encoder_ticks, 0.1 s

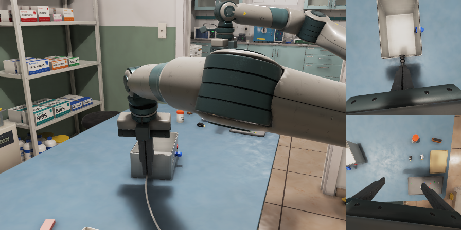R joints 116 21 -103 67 -67 97 -136, 705 -155 215, 0 0 -100, 0 -100 0, 128. L joints 113 46 -119 84 -68 71 -28, 694 329 56, 9 -16 -98, -87 -50 0, 2. Torso joints 534. Camera 227 910 453, 53 -79 -31, -83 -55 1
3371,2293,875,2813,1291,3148,505,128,3334,2566,699,3007,1276,2858,1729,2,534

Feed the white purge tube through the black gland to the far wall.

3371,2293,875,2813,1291,3148,505,128,3335,2566,698,3010,1272,2858,1727,34,534
